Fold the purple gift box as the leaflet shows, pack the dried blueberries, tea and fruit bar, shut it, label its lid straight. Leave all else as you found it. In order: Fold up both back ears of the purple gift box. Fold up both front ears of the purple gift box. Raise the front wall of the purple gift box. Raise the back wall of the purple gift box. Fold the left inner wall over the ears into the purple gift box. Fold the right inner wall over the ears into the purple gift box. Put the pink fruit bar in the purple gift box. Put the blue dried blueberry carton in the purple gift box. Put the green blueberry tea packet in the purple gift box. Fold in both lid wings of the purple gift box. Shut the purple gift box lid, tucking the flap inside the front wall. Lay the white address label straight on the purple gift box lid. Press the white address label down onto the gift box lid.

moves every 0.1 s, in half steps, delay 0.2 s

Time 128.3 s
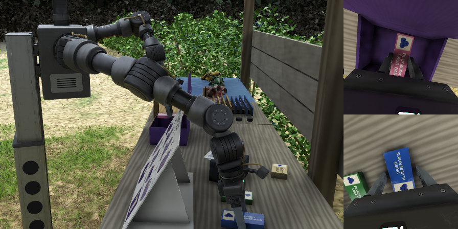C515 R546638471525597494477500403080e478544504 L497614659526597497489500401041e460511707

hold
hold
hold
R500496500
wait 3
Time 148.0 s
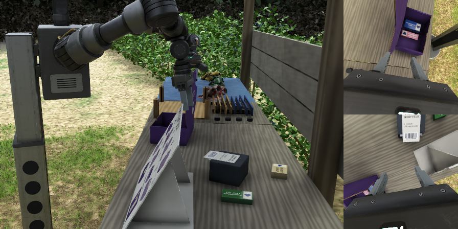C515 R515585576517598492471497404074e486495528 L521580707495583444401502512055e452510732

R568538397499498497500e479536449
R565542398500498496503
R559550397500498496500e481556453
R551556398500496496504e484568456
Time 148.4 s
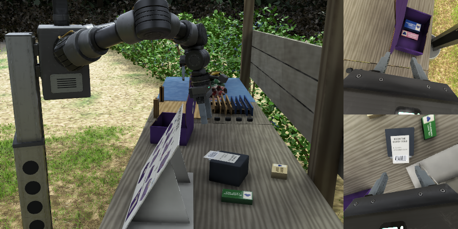C515 R530592554517598493472498404074e482504514 L521580707495583444401502512055e452510732

R543566396499496493500e480572456
R535572399499496493500e480568463
R525572407499494493500e481558470
R516570416499494493500e477554470
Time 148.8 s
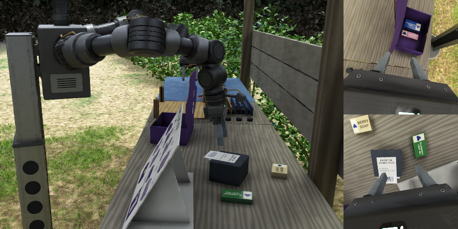C515 R540604531520598494474500403078e478517505 L521580707495583444401502512055e452510732

R508564430499496493500e480548477
R506554445498496495500e486532484
R503532468e493516492
R502510492499500497500e496502496
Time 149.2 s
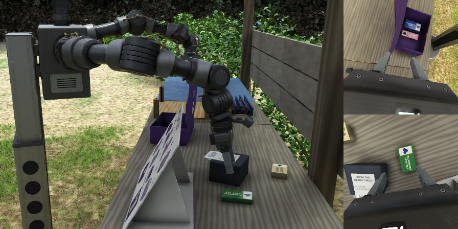C515 R544619513524597495477500403078e473529499 L521580707495583444401502512055e452510732

R501500503
hold
hold
hold
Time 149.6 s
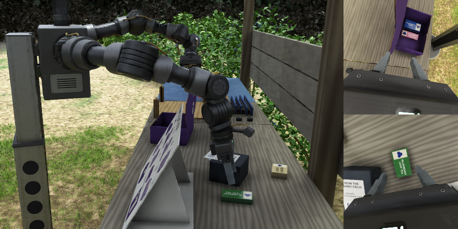C515 R544623508525597495479500402078e473530498 L521580707495583444401502512055e452510732

hold
R501502503
hold
hold
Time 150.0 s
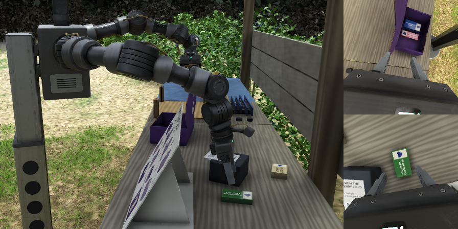C515 R544623508526597494478500402078e473530498 L521580707495583444401502512055e452510732

hold
R507526495
R514550489
R516554490
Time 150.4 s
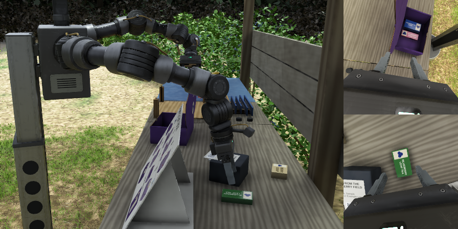C515 R544623509525597494478500402078e473531499 L521580707495583444401502512055e452510732

R514546494
R509538496500502500500
R505532498
R503518499
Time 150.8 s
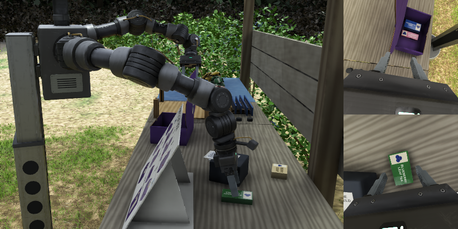C515 R547634507525597495478500402078e477535503 L521580707495583444401502512055e452510732

R500506500
hold
R500500500
hold
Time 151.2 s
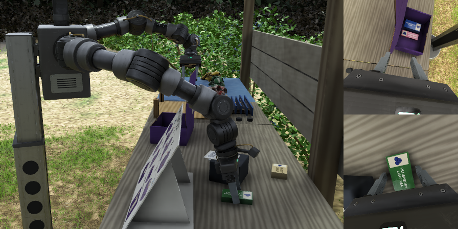C515 R548638507525597494477500403078e479538504 L521580707495583444401502512055e452510732

R500500500500500500497
hold
R500498500500500500497
hold
R499500502500500500497
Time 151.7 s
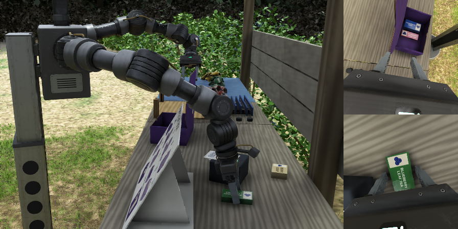C515 R548638507525597494477500403072e479538505 L521580707495583444401502512055e452510732

R497500501
R500500500500500500497
hold
R500500500500498500497
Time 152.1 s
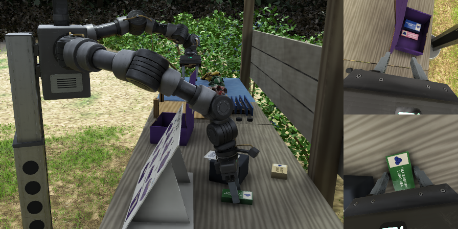C515 R548638507525597494477500403066e479538504 L521580707495583444401502512055e452510732

hold
R498498499500500500497
hold
R500500500500500500497
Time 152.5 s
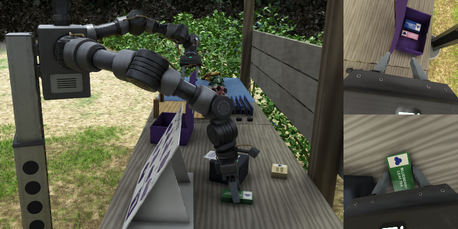C515 R548638507525597495478500402063e479538504 L521580707495583444401502512055e452510732

hold
R499500502500500500497
hold
R500498500500500500497
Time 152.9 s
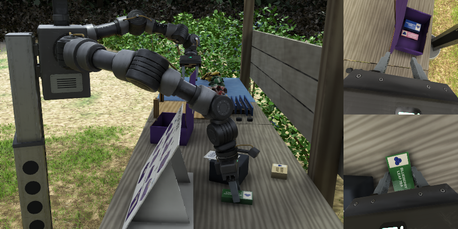C515 R548638506525597495478500402057e479538504 L521580707495583444401502512055e452510732

hold
hold
R500500500500500500497
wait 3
R499462502
R499422506
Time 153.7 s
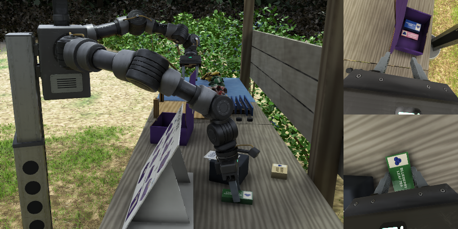C515 R548638506525597495478500402055e479538505 L521580707495583444401502512055e452510732

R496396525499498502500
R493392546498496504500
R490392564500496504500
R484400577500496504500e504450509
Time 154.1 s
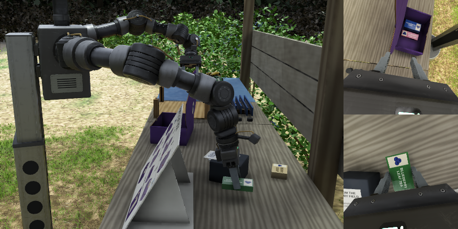C515 R548625509525597495479500402055e476532502 L521580707495583444401502512055e452510732

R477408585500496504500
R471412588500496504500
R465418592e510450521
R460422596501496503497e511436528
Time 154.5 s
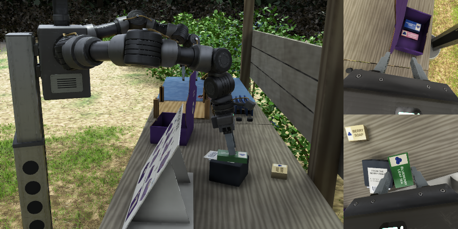C515 R545603524523597495482499402056e476522502 L521580707495583444401502512055e452510732

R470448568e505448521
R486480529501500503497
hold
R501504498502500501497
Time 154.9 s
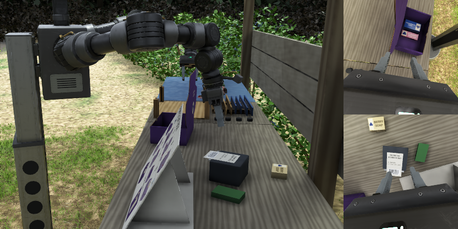C515 R538588542522597496484499401049e478511507 L521580707495583444401502512055e452510732

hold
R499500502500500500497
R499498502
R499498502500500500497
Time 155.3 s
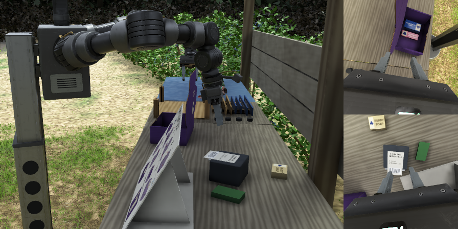C515 R538588542521598497484500401044e478511507 L521580707495583444401502512055e452510732

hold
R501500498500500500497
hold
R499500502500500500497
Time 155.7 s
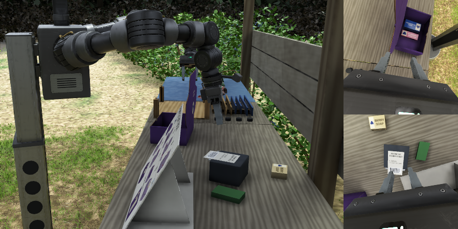C515 R538588543521598496484500401038e478511507 L521580707495583444401502512055e452510732

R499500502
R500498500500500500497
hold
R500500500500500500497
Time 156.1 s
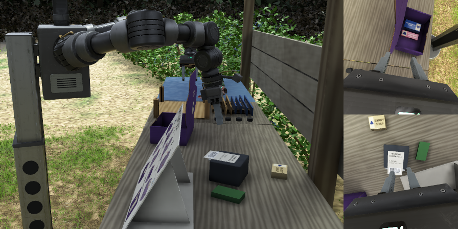C515 R538588543521598496484500401032e478511507 L521580707495583444401502512055e452510732

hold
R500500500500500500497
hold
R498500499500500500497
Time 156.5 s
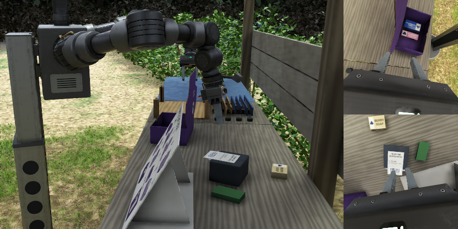C515 R538588542521598496484500401026e478511507 L521580707495583444401502512055e452510732

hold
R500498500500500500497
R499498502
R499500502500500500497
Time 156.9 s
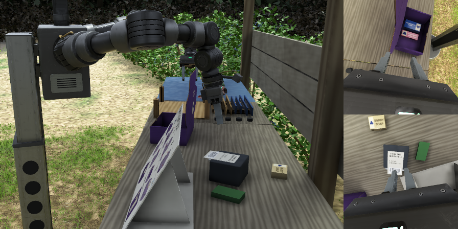C515 R538588542521598496484500401020e478511507 L521580707495583444401502512055e452510732

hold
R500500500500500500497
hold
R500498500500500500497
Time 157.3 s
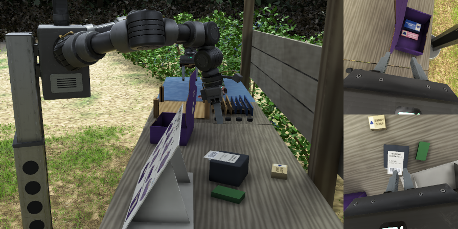C515 R538588542521598496484500401014e478511507 L521580707495583444401502512055e452510732

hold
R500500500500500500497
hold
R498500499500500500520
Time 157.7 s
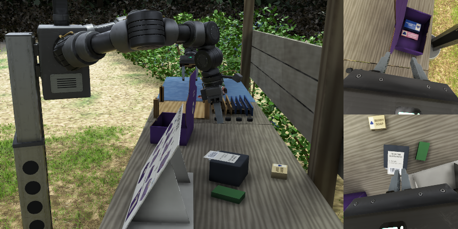C515 R538588542521598496484500401006e478511507 L521580707495583444401502512055e452510732

R500516482498506499500
R504542453499516497540
R505560433499524497500
R504564426499526497540
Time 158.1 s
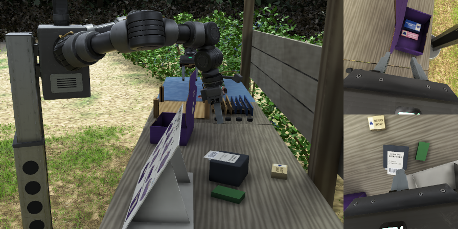C515 R538589541521598496482499402003e478511507 L521580707495583444401502512055e452510732

R504564426499526497529
R503564428500526496533
R503562432498524495500
R504558435498524495500
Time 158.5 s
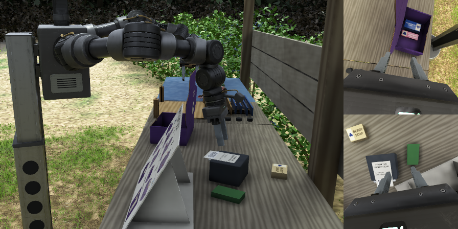C515 R539603526521597491464499407060e475519502 L521580707495583444401502512055e452510732

R502540452499518497500
R500518478
hold
hold
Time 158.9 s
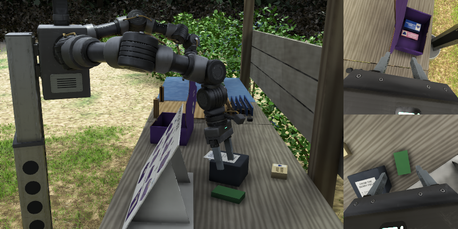C515 R539615513522597487449500414079e473525499 L521580707495583444401502512055e452510732

hold
hold
R504538497
R506576496e515540510
